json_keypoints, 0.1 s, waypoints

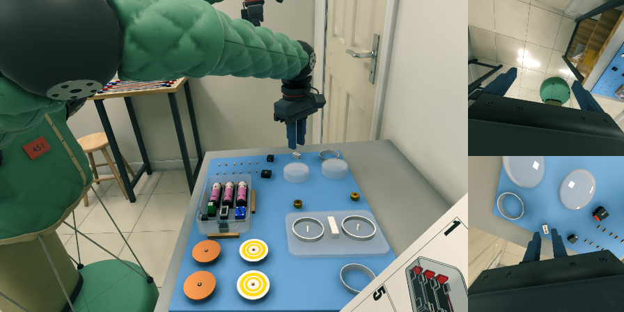R 839 -10 56, 0 0 -100, -77 -63 0, 22. L 762 339 258, 0 0 -100, 0 -100 0, 110. Base. Camera 737 -693 402, -9 87 -48, 99 4 -11
{"right": {"points": [838.7, -9.8, 175.5, 855.0, 3.0, 55.5, 822.7, -23.5, 55.5]}, "left": {"points": [762.5, 339.5, 378.4, 762.3, 274.4, 258.4, 762.4, 404.4, 258.3]}, "base": [0.0, 0.0, 0.000]}

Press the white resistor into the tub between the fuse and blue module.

{"right": {"points": [838.3, -11.2, 148.4, 854.4, 1.8, 28.4, 822.5, -25.0, 28.4]}, "left": {"points": [762.9, 339.9, 377.8, 762.8, 274.8, 257.8, 762.9, 404.8, 257.8]}, "base": [-0.3, 0.7, 0.000]}
